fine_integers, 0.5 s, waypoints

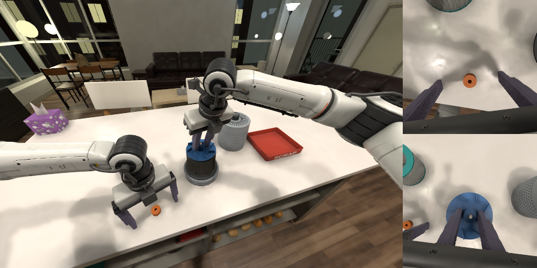R 507 -38 148, 28 13 -95, 40 -92 -1, 36. L 358 122 15, 0 1 -100, 50 -87 -1, 125. Base. Head -5 38. Camera 156 -8 473, 78 -7 -62, -9 -100 0
50725,-3757,14808,-29726,-6237,-4601,3565,35764,12167,1510,-30298,-8102,5,12520,0,0,0,-888,6641

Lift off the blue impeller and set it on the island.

50730,-3773,14836,-29729,-6231,-4601,2065,35776,12162,1514,-30286,-8106,7,12800,1,-1,0,-890,6636
